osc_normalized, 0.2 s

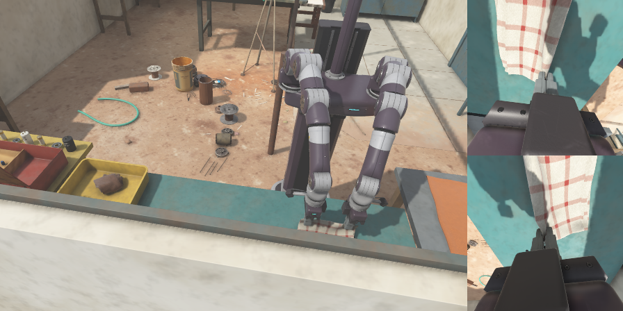R 572 -85 64, 0 0 -100, 100 4 0, 8. L 565 68 64, 0 0 -100, -100 -4 0, 4. Base. Camera 1299 -283 1032, -73 -9 -68, -15 99 3

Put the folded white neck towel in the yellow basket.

[0.054, -0.025, 0.250, -0.010, 0.002, -0.022, 0.87, 0.060, -0.022, 0.246, 0.005, 0.008, -0.010, 0.89, 0.000, 0.000, 0.000]
